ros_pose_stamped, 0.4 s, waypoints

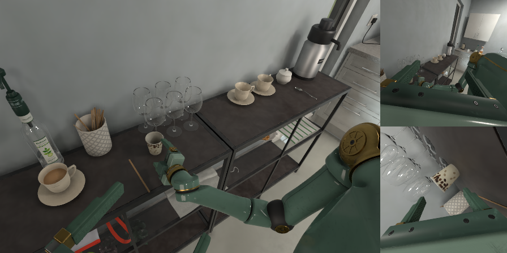R 571 -359 85, 64 -73 -24, 19 45 -87, 92. L 440 40 472, -28 -96 -7, -96 29 -8, 110. Camera 391 146 730, 11 -72 -69, -98 -20 5
right_pose: {position: {x: 0.5709, y: -0.3589, z: 0.0850}, orientation: {x: -0.102, y: 0.782, z: -0.512, w: 0.340}}
right_gripper: {position: 0.0916}
left_pose: {position: {x: 0.4402, y: 0.0401, z: 0.4720}, orientation: {x: 0.415, y: -0.601, z: 0.429, w: 0.530}}
left_gripper: {position: 0.1100}

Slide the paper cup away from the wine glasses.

right_pose: {position: {x: 0.5755, y: -0.3601, z: 0.0900}, orientation: {x: -0.349, y: 0.736, z: -0.565, w: 0.129}}
left_pose: {position: {x: 0.4401, y: 0.0400, z: 0.4721}, orientation: {x: 0.415, y: -0.602, z: 0.430, w: 0.530}}
